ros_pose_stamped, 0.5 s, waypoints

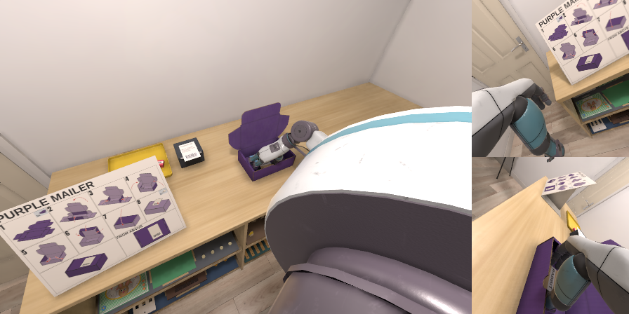R 375 -602 39, 26 -20 -94, 60 80 0, 71, tips 21 12 153, 29 103 155, 6 103 155. L 465 362 100, 0 0 -100, -97 25 0, 90, tips 21 -3 153, 30 -113 155, 5 -113 154. Base. Head -50 47. Camera 100 -61 714, 44 -53 -73, -77 -64 0
right_pose: {position: {x: 0.3748, y: -0.6024, z: 0.0390}, orientation: {x: 0.314, y: 0.935, z: -0.053, w: 0.158}}
right_gripper: {position: 0.0707}
right_thumb: {thumb_x: 0.0212, thumb_y: 0.0122, thumb_z: 0.1532}
right_index: {index_x: 0.0294, index_y: 0.1032, index_z: 0.1546}
right_middle: {middle_x: 0.0059, middle_y: 0.1035, middle_z: 0.1548}
left_pose: {position: {x: 0.4649, y: 0.3624, z: 0.0996}, orientation: {x: -0.611, y: 0.791, z: 0.001, w: 0.002}}
left_gripper: {position: 0.0901}
left_thumb: {thumb_x: 0.0213, thumb_y: -0.0027, thumb_z: 0.1532}
left_index: {index_x: 0.0299, index_y: -0.1132, index_z: 0.1546}
left_middle: {middle_x: 0.0055, middle_y: -0.1131, middle_z: 0.1544}
base: {forward: 0.0000, left: 0.0000, turn_left: 0.000}
head: {pan: -0.873, tilt: 0.814}

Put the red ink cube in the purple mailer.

right_pose: {position: {x: 0.3756, y: -0.6004, z: 0.0814}, orientation: {x: 0.314, y: 0.935, z: -0.053, w: 0.158}}
right_gripper: {position: 0.0708}
right_thumb: {thumb_x: 0.0213, thumb_y: 0.0123, thumb_z: 0.1532}
right_index: {index_x: 0.0293, index_y: 0.1025, index_z: 0.1547}
right_middle: {middle_x: 0.0060, middle_y: 0.1028, middle_z: 0.1549}
left_pose: {position: {x: 0.4652, y: 0.3621, z: 0.0994}, orientation: {x: -0.611, y: 0.792, z: -0.001, w: 0.002}}
left_gripper: {position: 0.0899}
left_thumb: {thumb_x: 0.0214, thumb_y: -0.0026, thumb_z: 0.1532}
left_index: {index_x: 0.0298, index_y: -0.1135, index_z: 0.1545}
left_middle: {middle_x: 0.0055, middle_y: -0.1133, middle_z: 0.1544}
base: {forward: -0.0001, left: -0.0002, turn_left: 0.000}
